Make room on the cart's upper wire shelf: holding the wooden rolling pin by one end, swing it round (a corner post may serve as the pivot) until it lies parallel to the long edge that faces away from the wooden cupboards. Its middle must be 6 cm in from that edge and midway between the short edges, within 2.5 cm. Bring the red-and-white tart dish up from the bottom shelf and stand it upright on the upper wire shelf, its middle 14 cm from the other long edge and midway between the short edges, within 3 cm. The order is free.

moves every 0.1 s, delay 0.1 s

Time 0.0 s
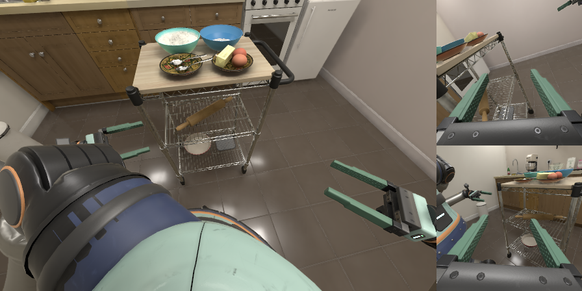C555 R560574278420507560560518578080e579610192 L444588319592506539536529411080e413594228

hold
R500502500 L500502500
R500506500e500506500 L500506500e500506500
R500512500e500513500 L500512500e500513500
R500518500e500519500 L500518500e500518500
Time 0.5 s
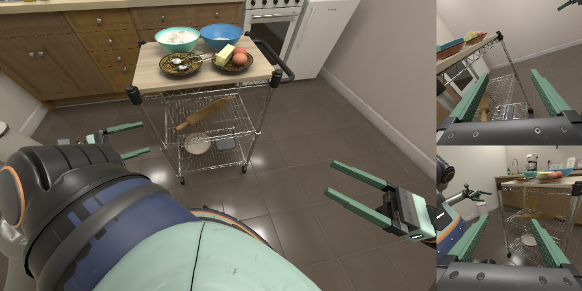C555 R560576282420507560560518578080e579611196 L444590322592506539536529411080e413595232

R500522500e499520499 L500522500e500520500
R500526500e498522498 L500526500e501522500
R500525500e498522499 L500524500e501522500
R500521500e500521500 L500521500e500521500
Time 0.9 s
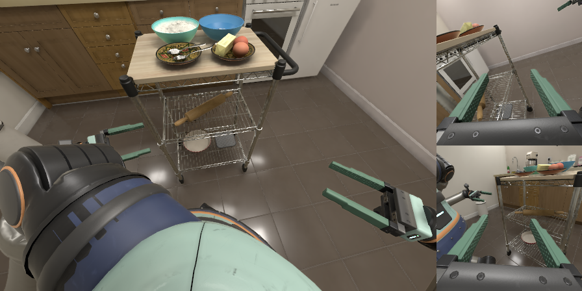C555 R563578283419507558558518579080e582612197 L446593321591506541538529412080e417596230

R500519500e501520500 L500520500e500521500
R500520500e501520500 L500520500e500521500
R500521500e500521500 L500520500e500520500
R500521500e500521500 L500521500e500520500
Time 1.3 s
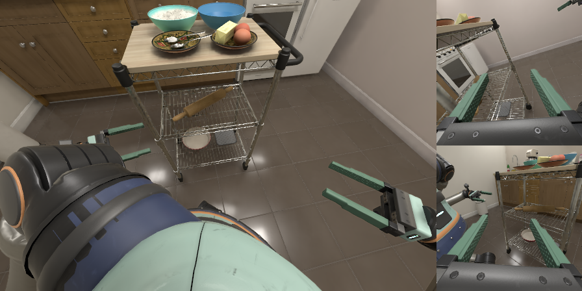C556 R555579282420507560560518578080e572613195 L439594323592506539536529411080e408597233

R500520500e500521500 L500521500e500520500
R500519500e500520500 L500520500e500520500
R500519500e501520501 L500519500e500520500
R500520500e500520500 L500520500e500520500
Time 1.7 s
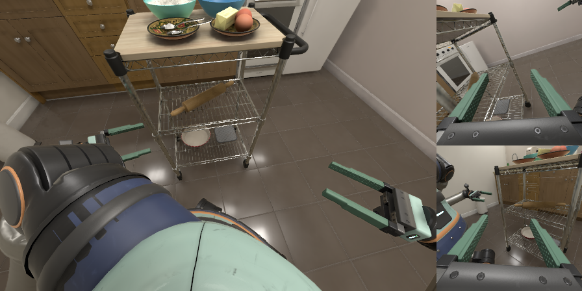C555 R558578283420507560560518578080e576613196 L442593324592506539536529412080e411597233

R500520500e500520500 L500519500e500520500
R500519500e500520500 L500519500e499520500
R500518500e501520501 L500518500e499520500
R500514500e503519502 L500515500e498519500
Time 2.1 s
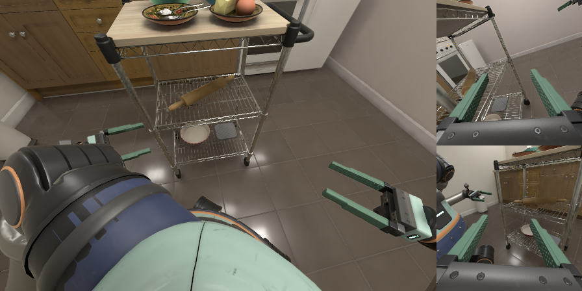C555 R556579277421507560560518578080e573613190 L441594318592506538535529411080e409597229

R500508500e503513502 L500508500e498512500
hold
R500501500
L500501500
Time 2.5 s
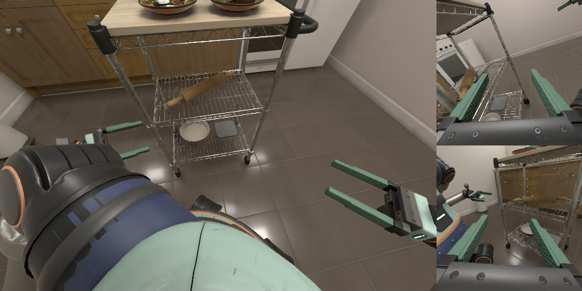C556 R562577280419507558558518579080e583615195 L446592319591506541537529412080e416598228

hold
hold
L497502503499500502466
L494505506497500504500
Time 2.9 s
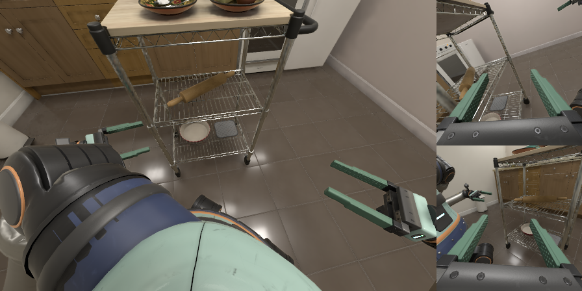C556 R562578280419507558558518579080e582615195 L445592319591507541537529412080e416598228

L490508510495499506500
L486510514494499508500
L481512520492499509500
L477515525490498511500
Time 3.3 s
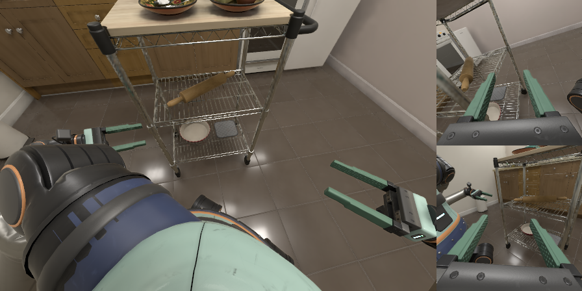C556 R562578280419507558558518579080e582615195 L440596324589519540535526410048e410596232

L475515528489498512500e477490529
L474515531489498512500e480493535
L473515536488497511500e478488539
L474514538487496510500
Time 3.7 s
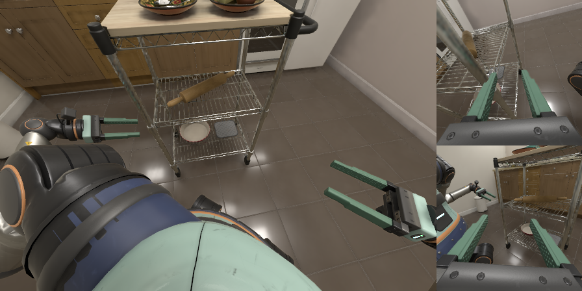C556 R562578280419507558558518579080e582615195 L429603337583541538534516407046e399591245

L476513542487496509500
L481512544486496508500
L488509545486495506500
L496507545485494505500
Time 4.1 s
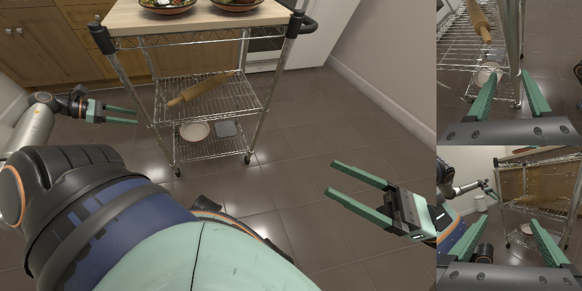C556 R562578280419507558558518579080e582615195 L419608356575558531538501407046e390582265

L507504543485494504500
L518502541485494504500
L527499535485493504500
L534495529486492504500
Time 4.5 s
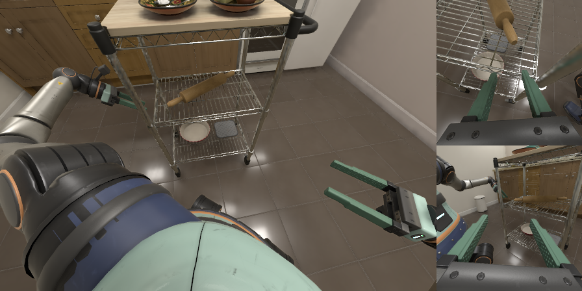C556 R562578280419507558558518579080e582615195 L425609376568570521547480414046e390567292

L539492522487492503500
L540490515488492503500
L534490508491493503500
L528490503493494502500
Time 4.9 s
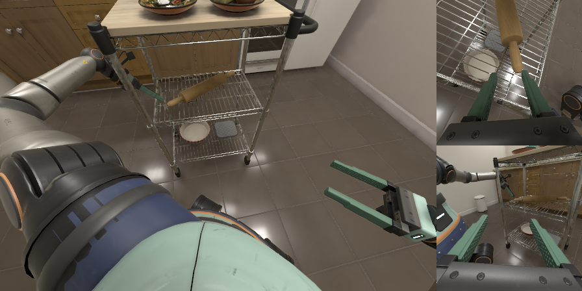C556 R562578280419507558558518579080e582615195 L439606383563576516557469424046e392558302

L519493500495496502500
L512495499497497501500
hold
L501499500
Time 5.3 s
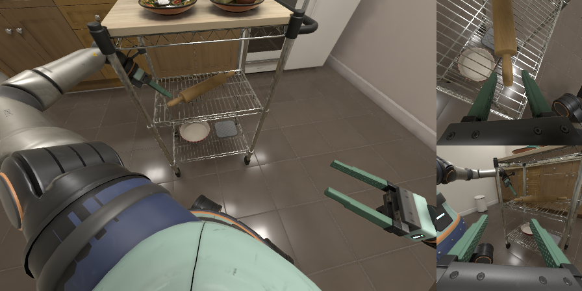C556 R562578280419507558558518579080e582615195 L447603383560579514562465430046e394553305

hold
hold
L501503501502500501500
L503506501504500502494
L506511502505500503500
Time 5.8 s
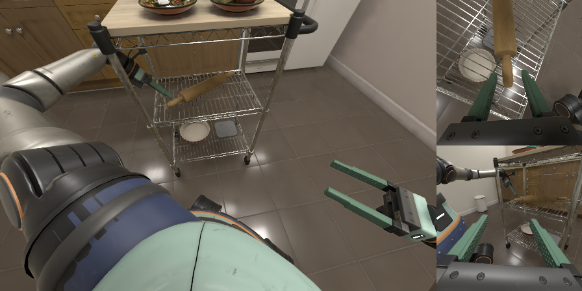C556 R562578280419507558558518579080e582615195 L447604383559579516562467429046e394554305

L508516504506500503490
L509518504505500503500
L510516504503500502500
L509512504
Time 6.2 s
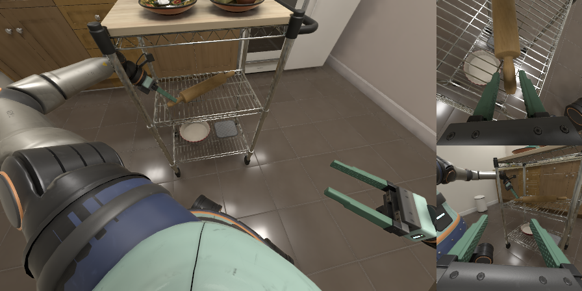C556 R562578280419507558558518579080e582615195 L451611385556580522564475427036e394554305

L506509503
L503505502
hold
L500500500
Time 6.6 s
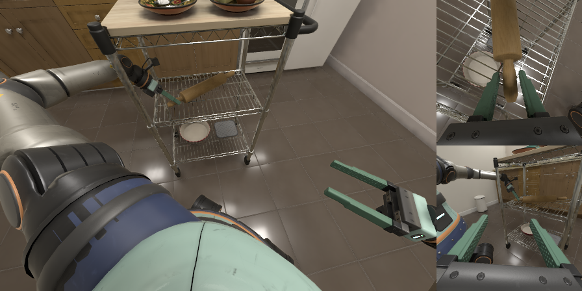C556 R562578280419507558558518579080e582615195 L453614386556580522564476427036e395551307

hold
L500500500501500500464
L500499500
L500498500
hold
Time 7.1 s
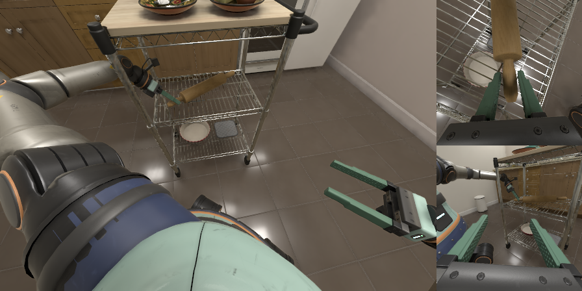C556 R562578280419507558558518579080e582615195 L453614386556580523564476427026e395551307

hold
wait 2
L500499499500501500500
L500499498500503500500
L500499496500506500500
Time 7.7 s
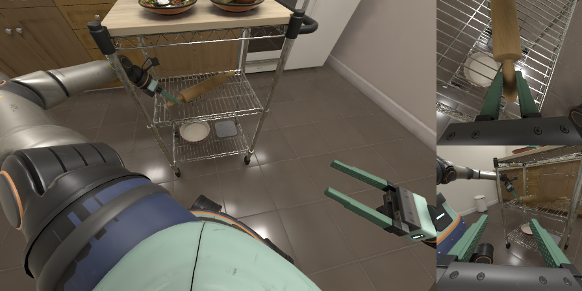C556 R562578280419507558558518579080e582615195 L453614386556580522563476426023e395551307

L499499495500508500500
L499499494500509499500
L499499492500510499500
L498499492500511499500
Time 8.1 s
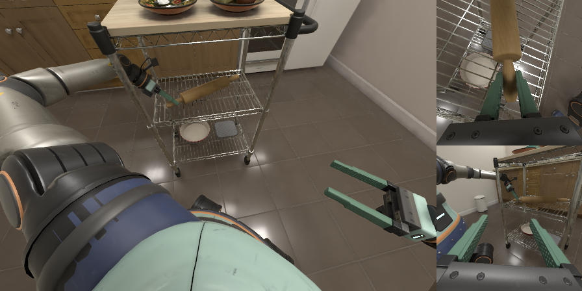C556 R562578280419507558558518579080e582615195 L453613383559579515554476419023e396550308

L498499492500511499500
L498500492500511500500
L499500492500511499500
L499499492500512499500
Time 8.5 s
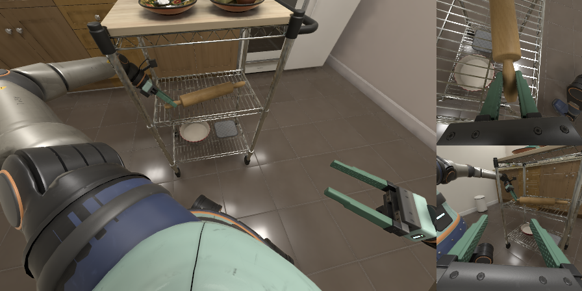C556 R562578280419507558558518579080e582615195 L452614380561579505539475411023e397548310

L498499492500512499500
L498500493500511500500
L499500493500510500500
L499500493499509500500
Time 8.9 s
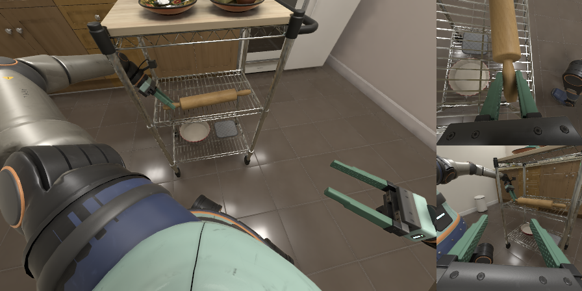C556 R562578280419507558558518579080e582615195 L451613377562578495523475406023e400544313

L499499494499507499500
L499499496500506499500
L499499497500505500500
hold
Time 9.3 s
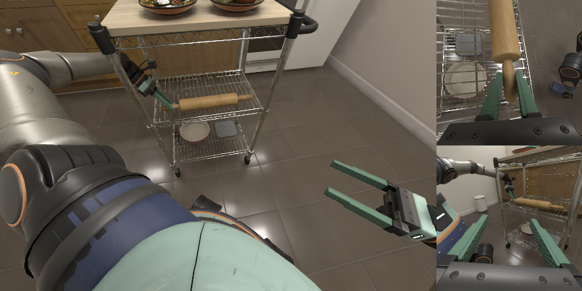C556 R562578280419507558558518579080e582615195 L451613375562578489514475404023e402542315

L500499498
hold
hold
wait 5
L500499500500501499515
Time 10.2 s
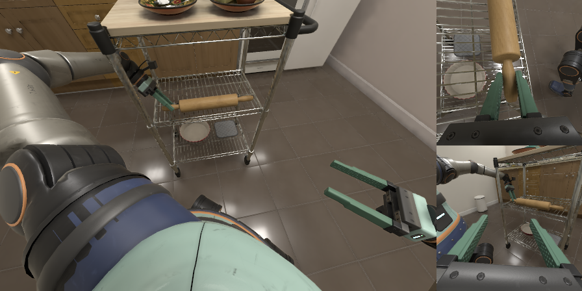C556 R562578280419507558558518579080e582615195 L451613374561578488513474404023e402542316

hold
L500499499500500500500
hold
hold
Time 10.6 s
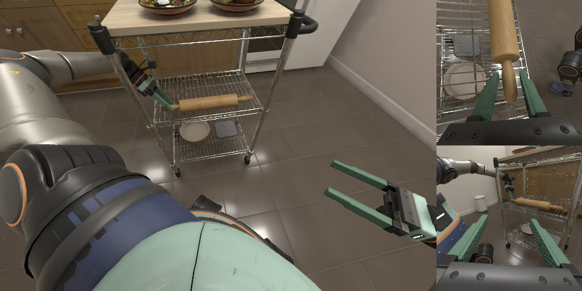C556 R562578280419507558558518579080e582615195 L451613374562578487513474404038e402542316

hold
L497497501
L493492502
L489487502
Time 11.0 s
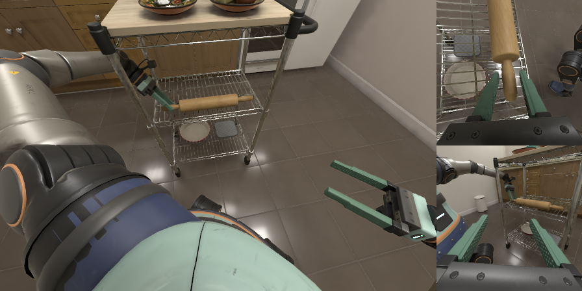C556 R562578280419507558558518579080e582615195 L450612374562578487513474404038e402542316

L486483502
L481482503501500500500
L475485502502501499500
L467494498505501498500
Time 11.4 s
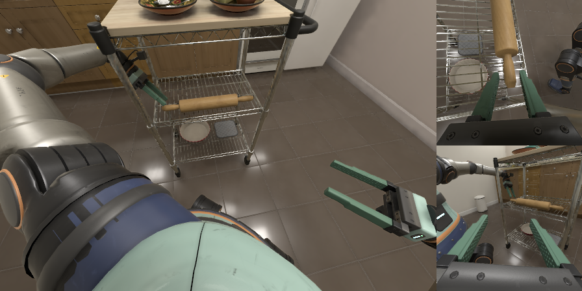C556 R562578280419507558558518579080e582615195 L443605375562578488513475404038e400543313

L460505493507501499500
L458516486508502499497
L460524479509502501500
L466529472508502503500e487541462
